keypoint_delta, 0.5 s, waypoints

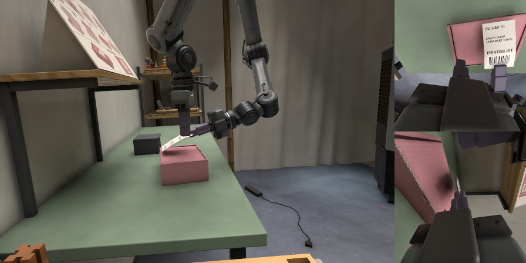R -26 139 789, -95 26 -16, -25 -97 -4, 0. L -42 117 683, 0 100 0, 14 0 99, 0. Base. Camera 268, -1 17 99, 100 6 0

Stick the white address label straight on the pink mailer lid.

R510533503500504501498495500 L451521573496501501504501500 B500500500
